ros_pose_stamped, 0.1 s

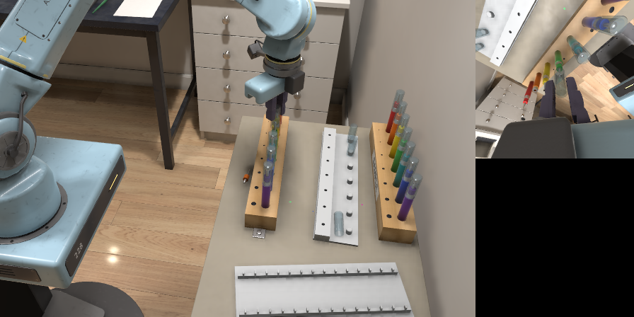R 519 224 167, 0 -1 -100, -61 -79 0, 17. Camera 546 -500 684, -11 74 -67, 99 15 1
pose: {position: {x: 0.5188, y: 0.2245, z: 0.1671}, orientation: {x: 0.947, y: -0.322, z: 0.003, w: 0.003}}
gripper: {position: 0.0169}

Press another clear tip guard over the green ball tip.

pose: {position: {x: 0.5188, y: 0.2244, z: 0.1577}, orientation: {x: 0.947, y: -0.321, z: 0.003, w: 0.004}}
gripper: {position: 0.0000}
